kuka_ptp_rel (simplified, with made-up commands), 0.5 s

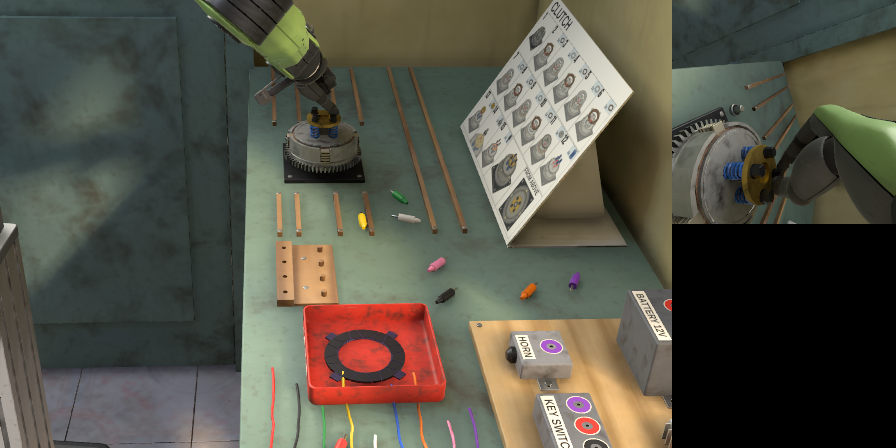R joints -29 54 88 -14 13, 380 -533 106, 26 -55 -80, 93 36 6, 0, tips 15 36 123, 16 57 125, 6 44 72, -10 41 64. Torso joints 918. Base. Camera -1148 -604 814, 85 3 -53, 5 -100 3

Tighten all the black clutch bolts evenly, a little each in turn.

PTP_REL {A1 10.88, A2 -6.90, A3 3.70, A4 -33.43, A5 17.73}
SET_thumb({thumb_x -0.1, thumb_y 2.7, thumb_z -1.1})
SET_index({index_x 0.4, index_y -2.5, index_z -1.0})
SET_middle({middle_x 0.1, middle_y 0.3, middle_z -4.4})
SET_ring({ring_x 0.0, ring_y 0.1, ring_z -3.3})
